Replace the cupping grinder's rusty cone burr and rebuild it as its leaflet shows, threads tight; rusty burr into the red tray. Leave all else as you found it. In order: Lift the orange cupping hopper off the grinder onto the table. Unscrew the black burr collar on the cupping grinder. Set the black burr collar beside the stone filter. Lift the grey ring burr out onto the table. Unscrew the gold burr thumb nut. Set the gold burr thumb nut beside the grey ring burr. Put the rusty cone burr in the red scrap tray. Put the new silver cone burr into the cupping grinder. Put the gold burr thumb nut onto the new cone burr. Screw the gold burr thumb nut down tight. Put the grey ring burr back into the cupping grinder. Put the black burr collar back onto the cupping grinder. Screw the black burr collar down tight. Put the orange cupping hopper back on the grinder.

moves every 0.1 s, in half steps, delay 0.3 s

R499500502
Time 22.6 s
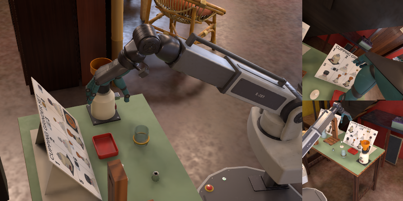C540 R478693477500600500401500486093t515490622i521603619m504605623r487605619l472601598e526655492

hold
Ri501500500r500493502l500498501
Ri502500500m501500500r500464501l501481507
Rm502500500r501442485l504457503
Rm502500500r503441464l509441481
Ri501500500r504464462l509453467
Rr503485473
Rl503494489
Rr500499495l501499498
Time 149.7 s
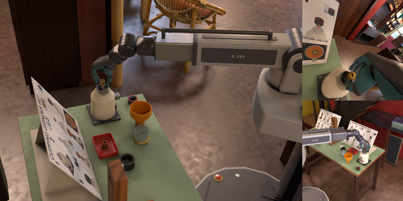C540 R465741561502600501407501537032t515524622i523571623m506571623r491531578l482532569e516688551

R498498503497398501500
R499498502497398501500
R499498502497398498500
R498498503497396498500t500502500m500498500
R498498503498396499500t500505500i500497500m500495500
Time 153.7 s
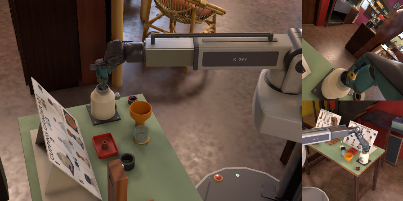C540 R465741562499600499465501594015t515531622i524561623m506561622r492528564l483531556e504688538

R500498500499600497500
R499498502499584497500
R499498502499562497500t502513496i498491498m500494498
R499498502498532499500t501504499i499497499m500498499r500500499
Rt500499500i500501500m500501500r500499500
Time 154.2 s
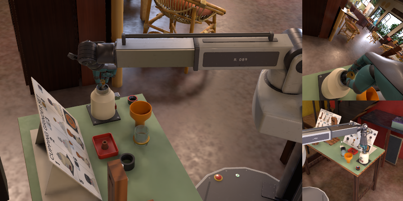C540 R466741562499600500556500583015t516531621i524561623m506561622r492529564l483531556e479688537

R501498503498498499500r499500500
R499500502498492499500i500501500r500501500
R499500502500474500500t500499500i500501500m500501500r500501500
R499500502500452500500t500497500i500504500m500503500r500500499
R502500501500426500500t500494500i500506500m500508500r500500503l500499504
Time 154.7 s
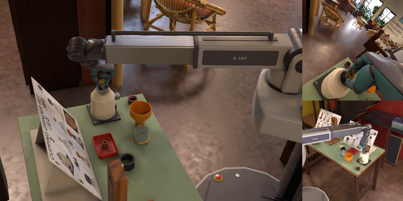C540 R465741562500600500576500565019t515529622i524563623m506563623r492528564l483531556e472688541

R501500503502408501500t500496500i500506500m500508500l500500504
R501498503502400501500m500504500r499502509l499501507
R499498502502398501500l500500505
R499500502501398503500r499501505l500501508
R501500503499398502500r500501505l500501507
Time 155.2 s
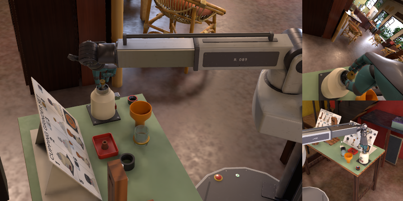C540 R465741562500600500533500594030t515524622i524569623m506570623r492529567l483531559e484688535

R502498501499398502500r500501503
R501498503499398502500r500501502
R501500503499398502500
R499500502498398503500
R499498502498398503500l500500501
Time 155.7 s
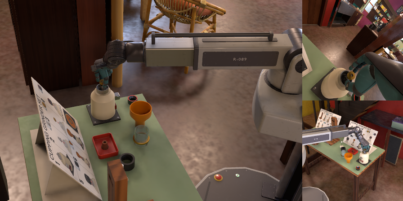C540 R465741562501600500442501582032t515524622i524570623m506571623r492531577l482532569e508688541

R500498504498398503500
R500500504497398501500
R498500503497398501500
R499498502497398501500
R499498502496396500500
